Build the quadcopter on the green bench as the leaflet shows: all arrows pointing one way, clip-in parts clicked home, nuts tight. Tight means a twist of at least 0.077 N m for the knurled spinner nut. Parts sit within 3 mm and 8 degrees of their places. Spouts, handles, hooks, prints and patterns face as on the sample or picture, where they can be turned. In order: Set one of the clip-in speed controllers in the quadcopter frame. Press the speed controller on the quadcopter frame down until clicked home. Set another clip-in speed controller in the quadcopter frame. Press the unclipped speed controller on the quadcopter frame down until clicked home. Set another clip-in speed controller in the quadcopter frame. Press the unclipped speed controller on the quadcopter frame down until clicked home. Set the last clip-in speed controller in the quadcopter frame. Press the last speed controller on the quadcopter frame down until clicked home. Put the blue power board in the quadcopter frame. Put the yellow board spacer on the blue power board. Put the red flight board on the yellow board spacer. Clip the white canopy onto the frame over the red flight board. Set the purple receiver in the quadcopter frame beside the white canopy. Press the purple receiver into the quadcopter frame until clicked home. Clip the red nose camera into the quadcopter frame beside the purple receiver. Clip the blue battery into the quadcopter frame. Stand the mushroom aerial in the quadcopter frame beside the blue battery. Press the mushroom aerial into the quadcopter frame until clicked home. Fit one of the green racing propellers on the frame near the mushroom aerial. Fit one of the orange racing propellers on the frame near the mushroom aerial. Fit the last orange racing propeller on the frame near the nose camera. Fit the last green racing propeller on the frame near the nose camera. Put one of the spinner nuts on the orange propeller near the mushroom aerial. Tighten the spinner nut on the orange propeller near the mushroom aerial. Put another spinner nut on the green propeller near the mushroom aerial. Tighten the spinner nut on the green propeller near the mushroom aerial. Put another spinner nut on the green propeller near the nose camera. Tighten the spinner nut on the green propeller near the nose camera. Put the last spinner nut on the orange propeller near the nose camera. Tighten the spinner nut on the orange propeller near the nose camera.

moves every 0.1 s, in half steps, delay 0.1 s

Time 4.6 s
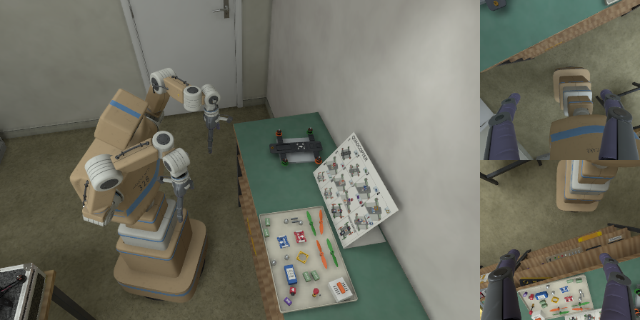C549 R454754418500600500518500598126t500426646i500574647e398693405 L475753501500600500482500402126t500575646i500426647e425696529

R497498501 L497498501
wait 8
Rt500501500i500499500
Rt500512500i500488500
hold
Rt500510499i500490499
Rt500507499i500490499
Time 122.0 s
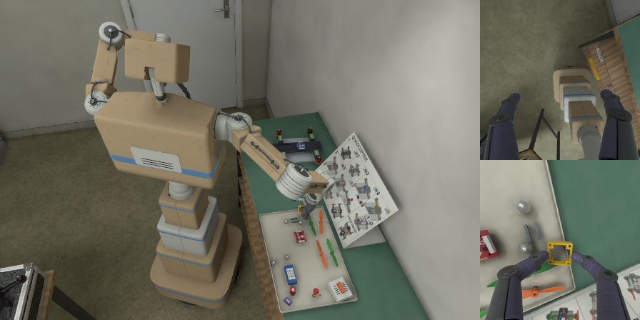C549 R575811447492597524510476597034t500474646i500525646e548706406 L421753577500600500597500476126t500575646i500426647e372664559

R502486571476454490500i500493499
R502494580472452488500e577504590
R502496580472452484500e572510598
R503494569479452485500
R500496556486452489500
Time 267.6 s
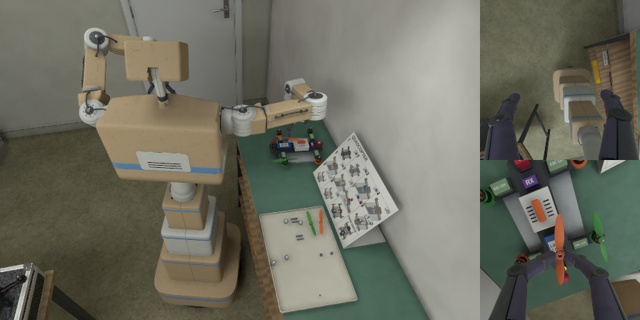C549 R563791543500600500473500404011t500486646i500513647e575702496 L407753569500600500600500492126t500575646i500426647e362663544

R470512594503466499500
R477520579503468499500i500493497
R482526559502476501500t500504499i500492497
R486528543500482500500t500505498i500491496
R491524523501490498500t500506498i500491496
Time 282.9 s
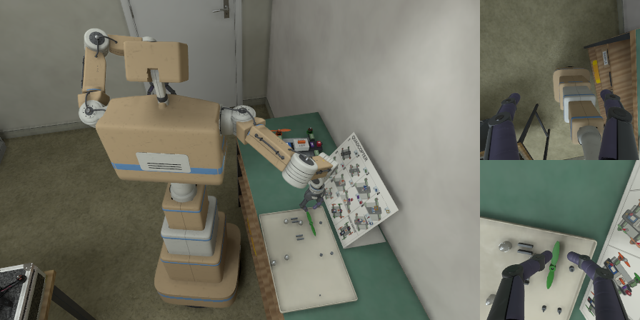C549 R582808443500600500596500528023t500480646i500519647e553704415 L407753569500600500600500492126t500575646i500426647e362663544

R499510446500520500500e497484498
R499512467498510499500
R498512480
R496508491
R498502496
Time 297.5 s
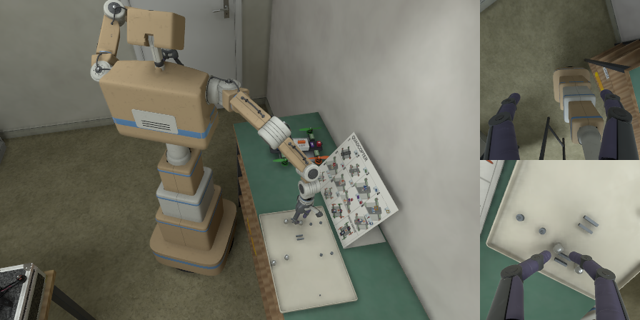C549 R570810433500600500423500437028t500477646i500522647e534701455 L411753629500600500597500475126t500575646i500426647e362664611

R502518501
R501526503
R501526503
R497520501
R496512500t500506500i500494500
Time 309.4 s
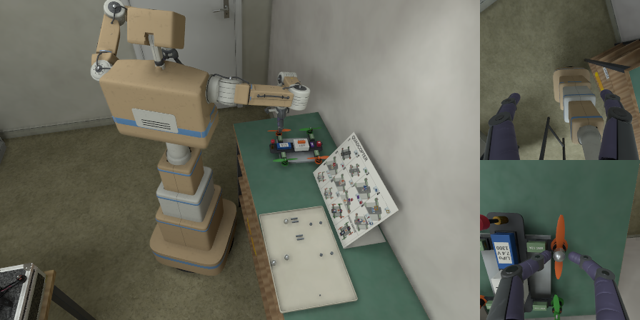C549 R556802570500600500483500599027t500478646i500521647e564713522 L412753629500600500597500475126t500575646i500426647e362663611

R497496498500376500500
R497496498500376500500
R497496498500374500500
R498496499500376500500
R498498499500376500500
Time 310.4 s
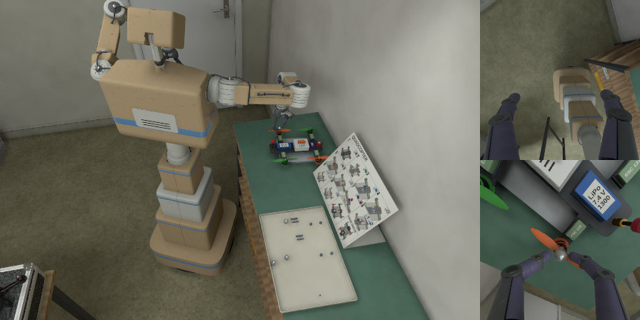C549 R556802570500600500432500427027t500478646i500521647e564711522 L412753629500600500597500475126t500575646i500426647e362663611

R498498499500376500500
R498498499500376500500
R497498498500376500500
R497498498500374500500
R497498498500374500500
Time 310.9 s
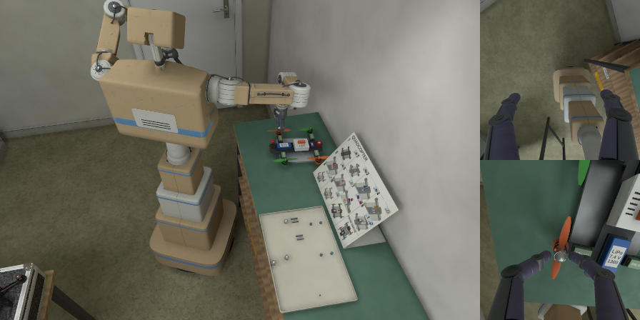C549 R556802570500600500535500406027t500478646i500521647e564711523 L412753629500600500597500475126t500575646i500426647e362663611

R498498499500378500500t500505500i500495500
R498498499500378500500e501492503
R498496499502384501500t500505500i500495500
R497496498502424501500t500505500i500495500
R498496496500472500500t500501500i500499500
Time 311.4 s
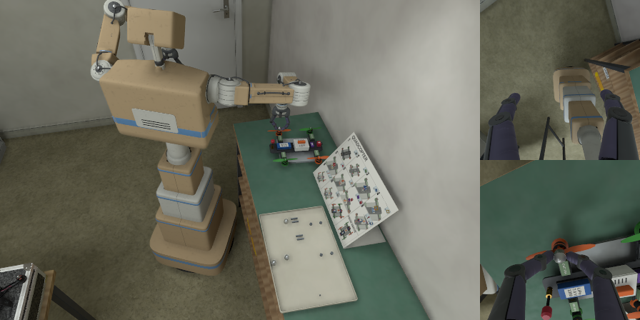C549 R556802571500600500599500490018t500482646i500517647e564710523 L412753629500600500597500475126t500575646i500426647e362663611

Rt500505498i500492497
Rt500510495i500484493
R497498498500508500500t500514494i500480491
R497498498500548500500
R497496498501590498500t500511496i500484494
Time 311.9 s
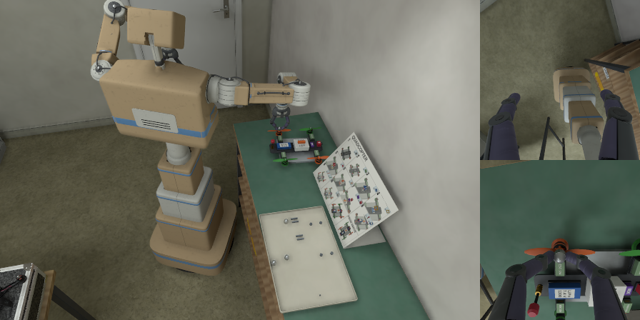C549 R556802570500600500600500501014t500484646i500515646e564710523 L412753629500600500597500475126t500575646i500426647e362663611

R497496498501614498500t500509497i500486495
R497496498500618500500t500511496i500484494
R497496498500620500500t500512495i500482492
R497496498500618500500t500513495i500481492
R497496498500616500500
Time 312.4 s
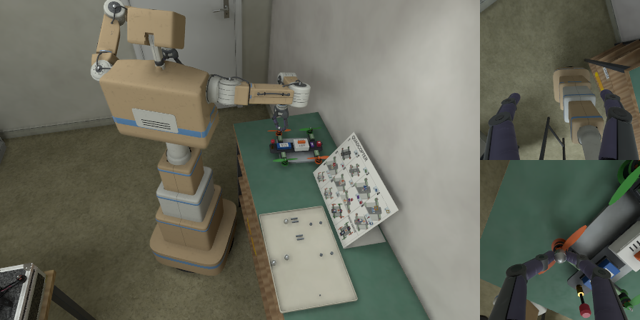C549 R556803570500600500559500419014t500485646i500515646e564711523 L412753629500600500597500475126t500575646i500426647e362663611

R497496498500616500500t500512495
R497496498500618500500e500500504
R497496498501618498500
R496496500501616498500
R496496500500618500500
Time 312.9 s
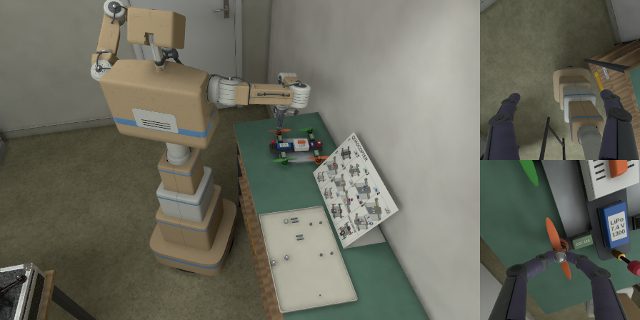C549 R556803570500600500460500409014t500485646i500515646e564711522 L412753629500600500597500475126t500575646i500426647e362663611

R497496501500616500500
R497496501500620500500
R497496501500620500500
R497496501500616500500
R497496501501616498500
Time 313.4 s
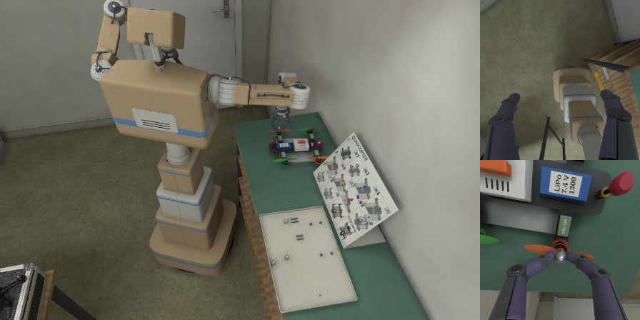C549 R556803570500600500400500491014t500485646i500515646e564713522 L411753629500600500597500475126t500575646i500426647e362663611

R497498501501616498500e500498504
R497496501502618501500
R498496499502616501500
R498498499500618500500
R498496499501618498500
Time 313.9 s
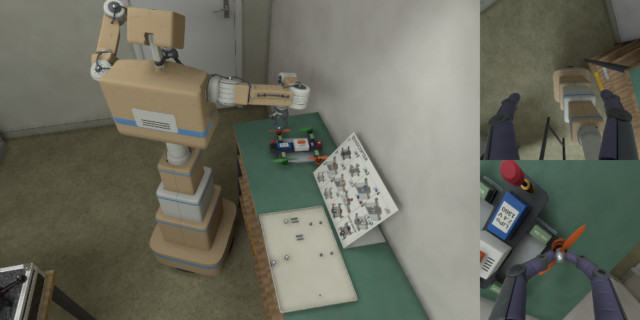C549 R556803570500600500443500582014t500485646i500515646e564713522 L411753629500600500597500475126t500575646i500426647e362663611

R498496499501616498500
R498498499500616500500
R498498499500616500500
R498496499500618500500
R498496499501618498500
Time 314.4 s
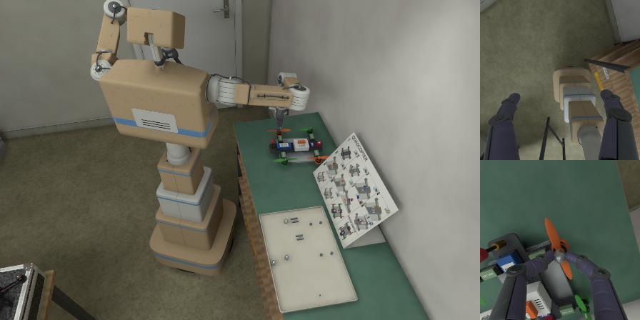C549 R556803570500600500543500590013t500485646i500515646e564714522 L411753629500600500597500475126t500575646i500426647e362663611

R499498497501612498500t500510496i500486494
R499496497500574500500t500503499i500495499
R499496497500534500500t500499500i500501500
R497496498500500500500t500497500i500503500e500494507
R497494498500476500500t500496500i500505500
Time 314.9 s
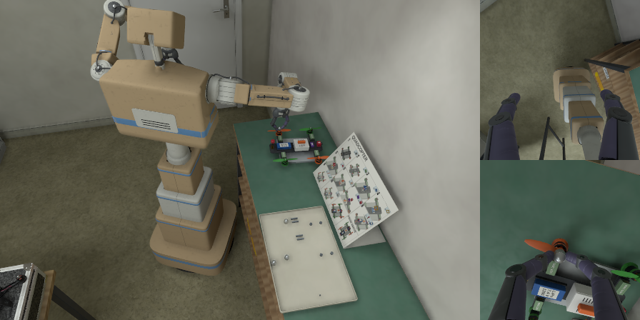C549 R556803570500600500594500535016t500483646i500516647e564715522 L412753629500600500597500475126t500575646i500426647e362663611

R498494499500438500500
R497496498500404500500
R497496498500386500500t500499500
R497496498500384500500t500499500i500501500
R498496499500382500500
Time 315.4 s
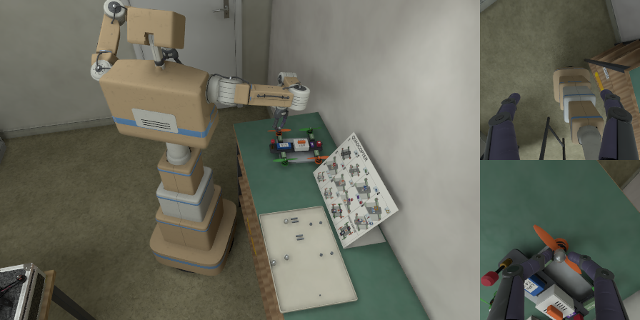C549 R556802570500600500557500582025t500479646i500520647e564714522 L412753629500600500597500475126t500575646i500426647e362663611

R498496499500386500500
R498496499500384500500
R497496498500384500500
R497498498500384500500
R497498498500386500500
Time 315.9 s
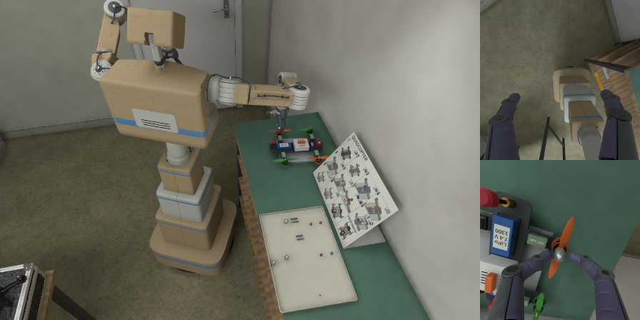C549 R556802570500600500456500590026t500478646i500521647e564714522 L412753629500600500597500475126t500575646i500426647e362663611

R498496499500386500500e500494507
R498496499500384500500
R497496498500384500500
R497496498500382500500
R497496498500384500500
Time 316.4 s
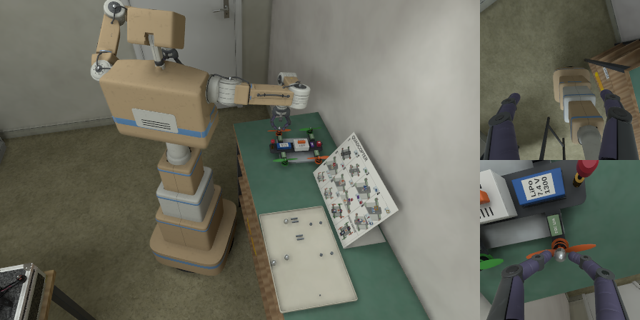C549 R556802570500600500400500507026t500478646i500521647e564712522 L412753629500600500597500475126t500575646i500426647e362663611

R498498499500384500500
R498498499500384500500
R497496498500384500500
R497496498501382498500
R497496498501382498500e500492507
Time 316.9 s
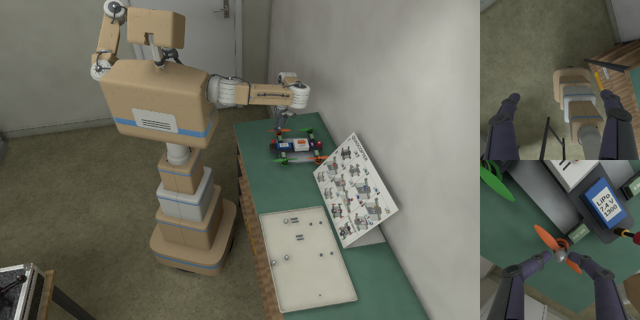C549 R556802570499600500444499417026t500478646i500521647e564712523 L412753629500600500597500475126t500575646i500426647e362663611

R498496499500384500500
R498496499500386500500
R497498498500384500500
R497498498500384500500
R498498499500382500500
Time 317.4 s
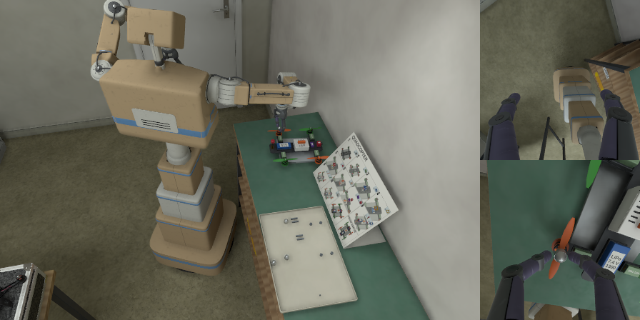C549 R556802570500600500544500410026t500478646i500521647e564711523 L412753629500600500597500475126t500575646i500426647e362663611

R498498499500382500500t500506500i500495500
R497498498500384500500
R497498498500392500500t500506500i500495500
R498498496500428500500t500501500i500494500
Rt500505498i500493498
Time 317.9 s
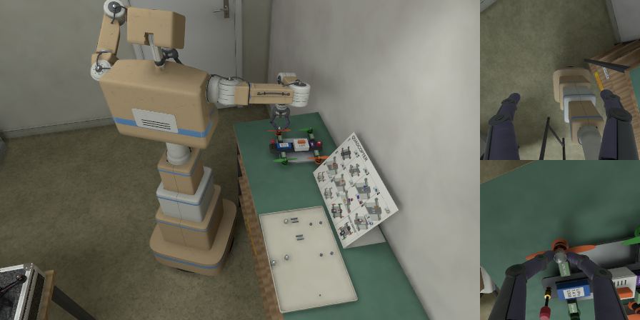C549 R556803571500600500600500492018t500483647i500518647e564711523 L412753629500600500597500475126t500575646i500426647e362663611

Rt500510495i500486494
Rt500515494i500481491
R498496499500508500500t500514494
R498496499500546500500t500514494
R498496499500590500500
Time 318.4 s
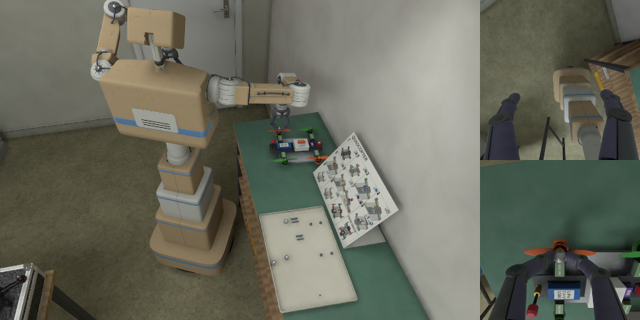C549 R556803571500600500600500502014t500484646i500515646e564711523 L412753629500600500597500475126t500575646i500426647e362663611

R498496496500614500500e500498504
R497496498500618500500
R497494498501616498500
R497494498501616498500
R497496498500618500500
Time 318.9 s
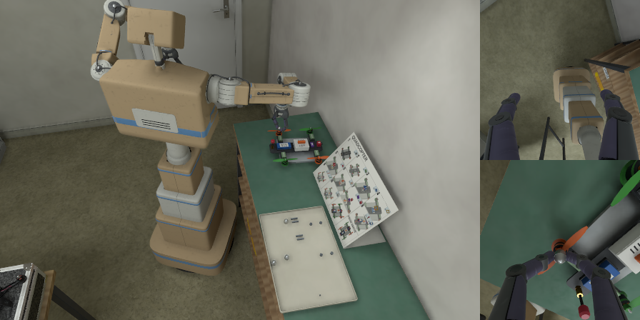C549 R556803570500600500561500421014t500485646i500515646e564711523 L412753629500600500597500475126t500575646i500426647e362663611

R497496498500616500500
R497496498500616500500
R497494498500618500500
R497494498500616500500
R496496500500618500500
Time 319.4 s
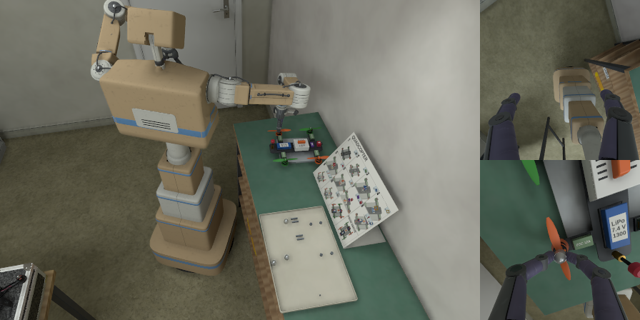C549 R556803570500600500461500408014t500485646i500515646e564712522 L412753629500600500597500475126t500575646i500426647e362663611

R496496500501618498500
R496494500501618498500e500500504
R497494501500620500500
R497494501500620500500
R497494501500616500500
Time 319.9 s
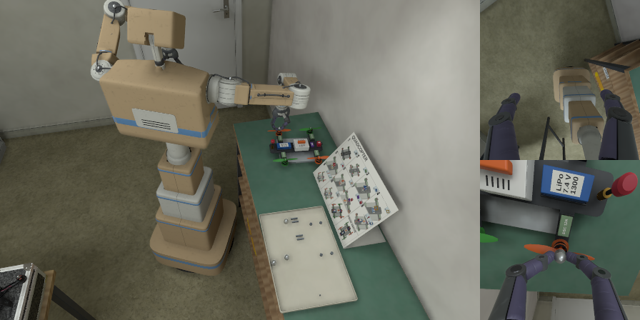C549 R556803570500600500401500489014t500485646i500515646e564713522 L412753629500600500597500475126t500575646i500426647e362663611

R497494501500614500500
R498494499500618500500
R498494499501620498500
R498494499501620498500
R498494499501616498500e500500504
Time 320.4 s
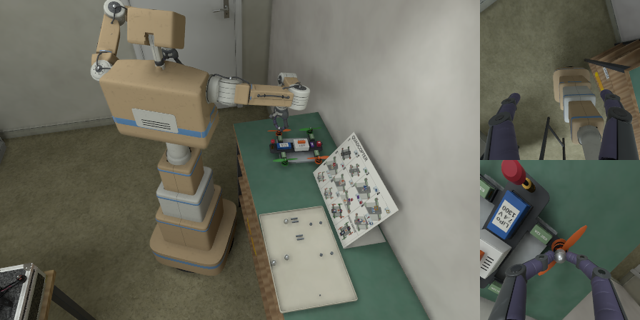C549 R556803570500600499442500581014t500485646i500515646e564714522 L412753629500600500597500475126t500575646i500426647e362663611

R498494499501616498500
R498494499501618498500
R498494499502616501500
R498494499502618501500
R498494499500618500500
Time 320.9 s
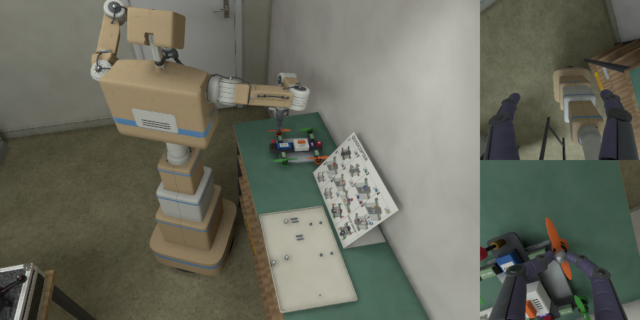C549 R556803570500600500541500591014t500484646i500515646e564714522 L412753629500600500597500475126t500575646i500426647e362663611

R498494499500608500500t500511496i500486494
R498494499501576498500t500504499i500495499
R499494497501534498500t500499500i500501500
R499492497500500500500t500497500i500503500
R498492496500476500500t500496499i500505499
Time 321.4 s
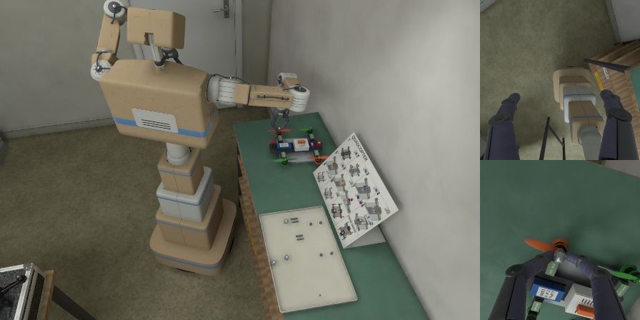C549 R556803570500600500593500537017t500483646i500516647e564715521 L412753629500600500597500475126t500575646i500426647e362663611

R497492498500438500500e500492507
R497496498500404500500i500503500
R498496499500388500500t500499500
R497498498500382500500
R497496498500384500500
